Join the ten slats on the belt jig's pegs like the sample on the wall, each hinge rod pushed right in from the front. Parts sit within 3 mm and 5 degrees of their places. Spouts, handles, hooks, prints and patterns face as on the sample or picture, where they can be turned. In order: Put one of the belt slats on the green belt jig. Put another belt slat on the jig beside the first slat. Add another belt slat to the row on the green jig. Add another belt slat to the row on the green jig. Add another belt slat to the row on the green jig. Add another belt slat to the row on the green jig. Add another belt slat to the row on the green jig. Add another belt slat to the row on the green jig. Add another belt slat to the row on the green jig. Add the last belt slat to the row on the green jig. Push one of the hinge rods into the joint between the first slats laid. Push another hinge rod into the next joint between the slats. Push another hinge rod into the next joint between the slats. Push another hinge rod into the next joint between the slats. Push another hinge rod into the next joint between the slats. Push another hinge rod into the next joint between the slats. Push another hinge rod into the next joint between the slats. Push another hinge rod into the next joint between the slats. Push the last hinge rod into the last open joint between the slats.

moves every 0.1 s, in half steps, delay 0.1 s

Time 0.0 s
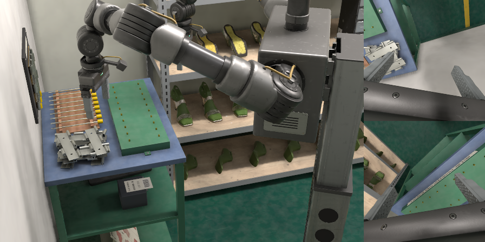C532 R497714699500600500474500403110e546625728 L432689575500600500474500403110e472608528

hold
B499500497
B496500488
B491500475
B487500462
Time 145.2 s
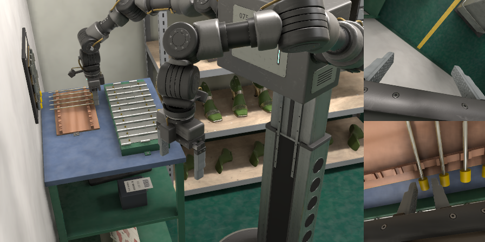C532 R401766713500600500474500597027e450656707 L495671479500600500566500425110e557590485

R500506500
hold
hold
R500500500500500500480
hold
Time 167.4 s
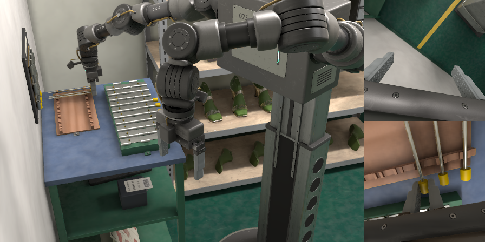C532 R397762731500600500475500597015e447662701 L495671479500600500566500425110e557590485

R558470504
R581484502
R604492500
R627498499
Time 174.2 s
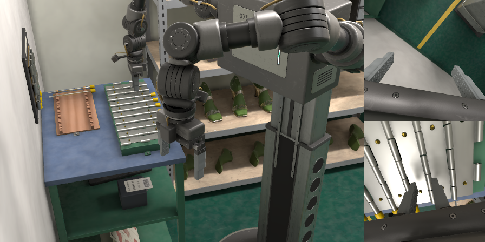C532 R436758730493600498474500597027e461628722 L495671479500600500566500425110e557590486

R350500537498500510500
R354498538498500512500
R360500535498500512500
R377504532498500510500
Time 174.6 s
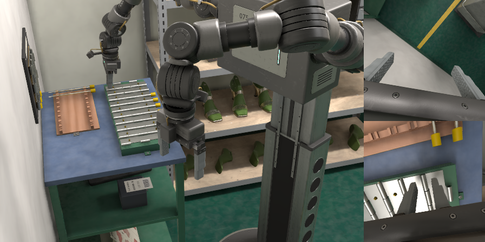C532 R410757736487599496474501597027e459638720 L495671479500600500566500425110e557590486

R412510521
R447514512501500504500
R477512504
R494506501502500502500
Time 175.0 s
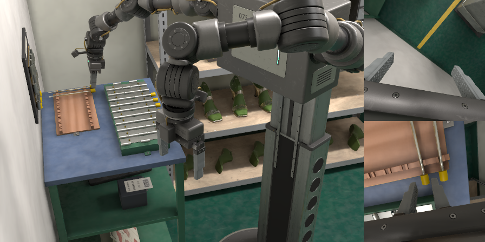C532 R394760740484599495474501597027e454656712 L495671479500600500566500425110e557590486

R500502500
hold
hold
hold
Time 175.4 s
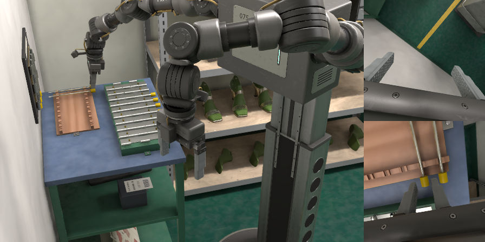C532 R394760740483598495475500597027e453658711 L496671479500600500566500425110e557590486

hold
R500502500
R502508500
R502520500
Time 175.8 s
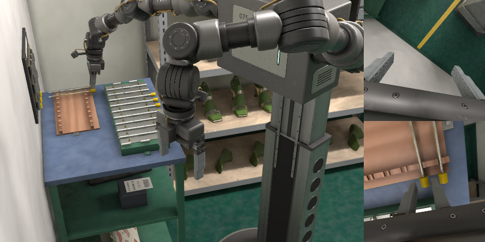C532 R394761740483598495474500597027e453659711 L495671479500600500566500425110e557590485

R500530500500502500500
R500534500
R500528500
R500516500
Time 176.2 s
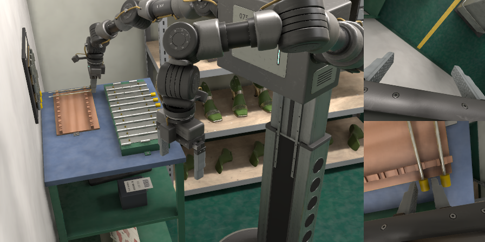C532 R394767740483598495475500597027e453667706 L495671479500600500566500425110e557590486

hold
hold
hold
R500500500500500500480
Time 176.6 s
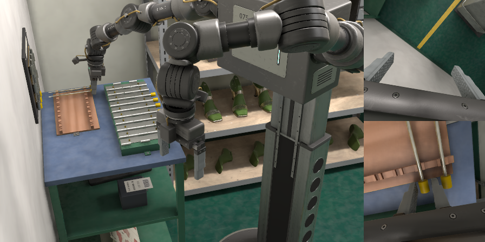C532 R394768740483598495475500597027e453669705 L495671479500600500566500425110e557590485

hold
hold
hold
hold
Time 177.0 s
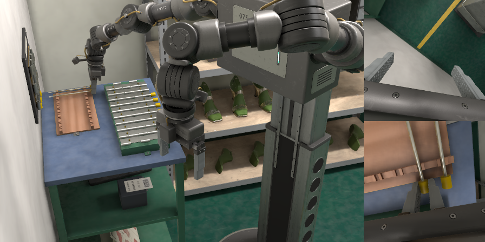C532 R394768740483599495475500597016e453669705 L495671479500600500566500425110e557590485

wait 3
R500492500
R502480500
R504462501
R514450501
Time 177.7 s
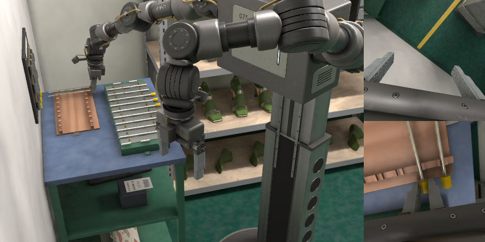C532 R394766740483598496475500597015e453666707 L495671479500600500566500425110e557590486

R541456498
R571470492500498500500
R608486481
R639494469
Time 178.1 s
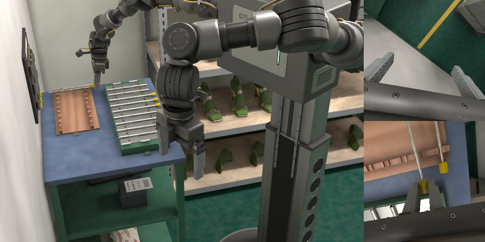C532 R401759740483599496475499597015e457648718 L495671479500600500566500425110e557590486

R660500463
R667500462e514438511
R664502476
R661502491
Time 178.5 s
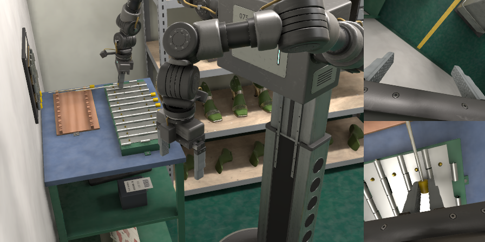C532 R430758734483598497475499597015e459630721 L495671479500600500566500425110e557590486

R656502513
R650502526
R648502534
R647500538
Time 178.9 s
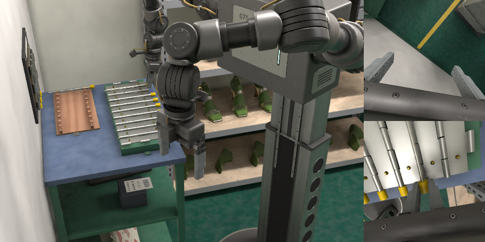C532 R461758735483598496475500597015e461630722 L495671479500600500566500425110e557590486

R645500537
R644500537
R626506531
R603514525
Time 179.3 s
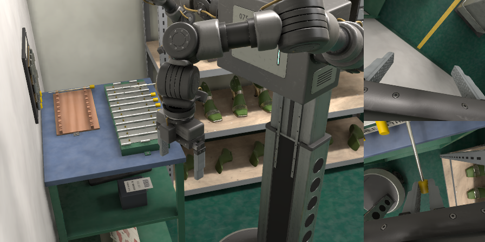C532 R490758743484599496475500597015e465644725 L495671479500600500566500425110e557590486

R570526516
R535532507
R512528502
R502516500
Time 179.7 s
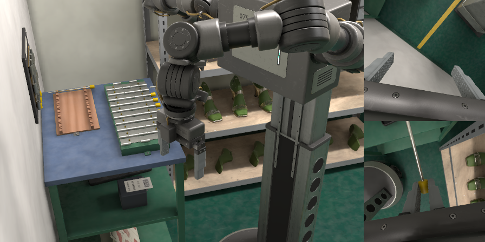C532 R506763747483598496475500597015e474659728 L496671479500600500566500425110e557590486

hold
hold
hold
R496500499
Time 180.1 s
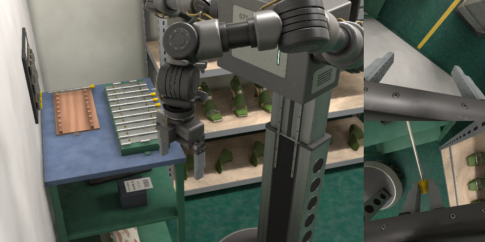C532 R506764747483599496475500597015e474660728 L495671479500600500566500425110e557590486

R492500500
R486500499
R480500496
R483500494
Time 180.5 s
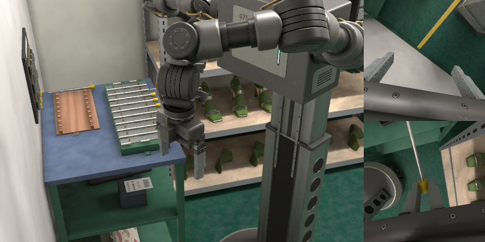C532 R503764747483599496475500597015e473658727 L495671479500600500566500425110e557590486

R489498496
hold
R496500499
hold
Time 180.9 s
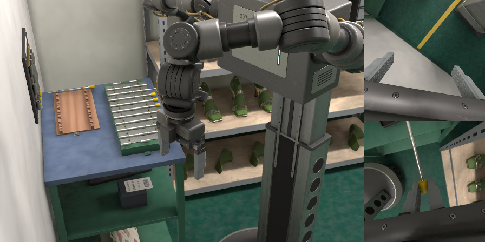C532 R502764746483599496475500597015e472657727 L496671479500600500566500425110e557590486

hold
hold
R492500498
R483500494
R460500488
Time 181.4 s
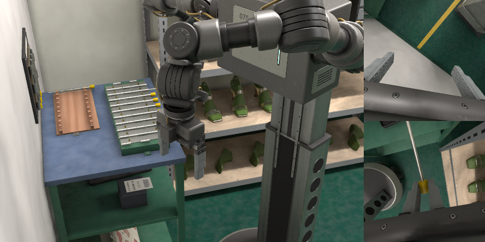C532 R501764746483599496475500597015e471657727 L496671479500600500566500425110e557590486

R434500483
R411500476
R397500473
R390500470
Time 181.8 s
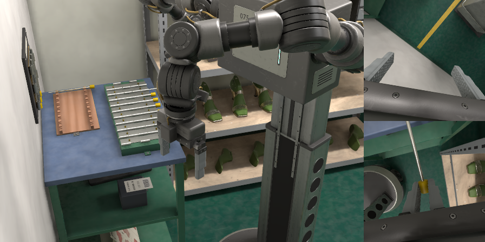C532 R492764743484599496474500597015e467650726 L496671479500600500566500425110e557590486

R388500469
R392500470
R399500474
R416500479500502502500
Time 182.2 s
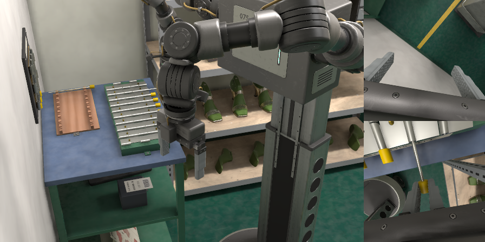C532 R472764738484599496475500597015e462640723 L496671479500600500566500425110e557590486

R438500483
R457500489
R473500493
hold
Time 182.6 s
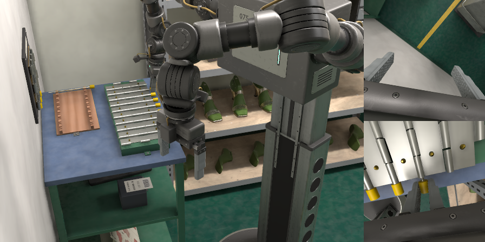C532 R460764735484599496475500597015e461636723 L496671479500600500566500425110e557590486

hold
R492500498
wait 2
R496500499500500502510
R500500500500500502512
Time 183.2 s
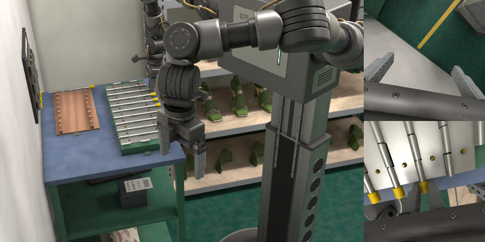C532 R459764734484599496475500597015e461635723 L496671479500600500566500425110e557590486

hold
R502500500
hold
R502498500
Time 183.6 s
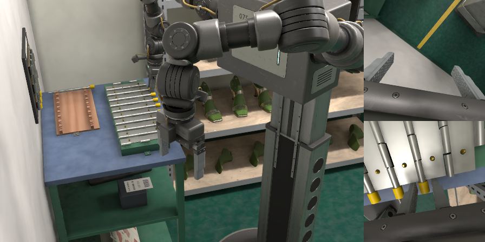C532 R459764734483598496475500597027e461636723 L495671479500600500566500425110e557590486

R502492500
R500480500
R487454504
R466432507
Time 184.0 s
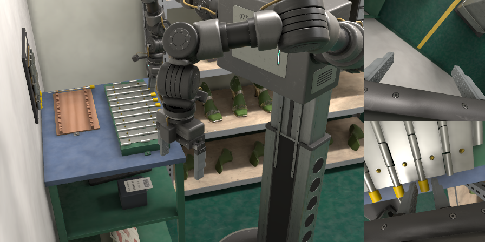C532 R459762735483598496475500597027e461632722 L495671479500600500566500425110e557590486

R429430516
R398444522
R370466529
R357486532
